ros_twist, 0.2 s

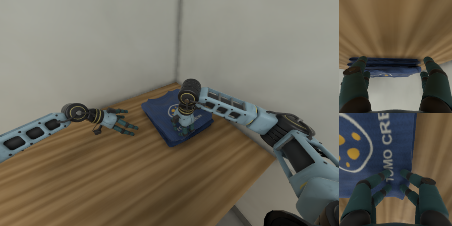R 461 -113 77, 8 4 -100, -89 -45 -9, 18, tips 18 -17 131, 19 17 132, -19 17 131, -19 -16 131. L 546 134 72, 31 -64 -70, 90 44 -1, 112, tips 19 66 131, 19 -66 131, -19 -66 131, -19 66 131. Base. Camera 134 -11 528, 69 -10 -71, -14 -99 0

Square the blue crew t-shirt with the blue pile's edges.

right_twist: {linear: {x: 0.002, y: 0.000, z: -0.024}, angular: {x: 0.00, y: 0.00, z: 0.00}}
right_gripper: {position: 0.018}
right_thumb: {thumb_x: 0.000, thumb_y: 0.000, thumb_z: 0.000}
right_index: {index_x: 0.000, index_y: 0.000, index_z: 0.000}
right_middle: {middle_x: 0.000, middle_y: 0.000, middle_z: 0.000}
right_ring: {ring_x: 0.000, ring_y: 0.000, ring_z: 0.000}
left_twist: {linear: {x: 0.000, y: 0.000, z: 0.000}, angular: {x: 0.00, y: 0.00, z: 0.00}}
left_gripper: {position: 0.112}
left_thumb: {thumb_x: 0.000, thumb_y: 0.000, thumb_z: 0.000}
left_index: {index_x: 0.000, index_y: 0.000, index_z: 0.000}
left_middle: {middle_x: 0.000, middle_y: 0.000, middle_z: 0.000}
left_ring: {ring_x: 0.000, ring_y: 0.000, ring_z: 0.000}
cmd_vel: {linear: {x: 0.000, y: 0.000}, angular: {z: 0.00}}
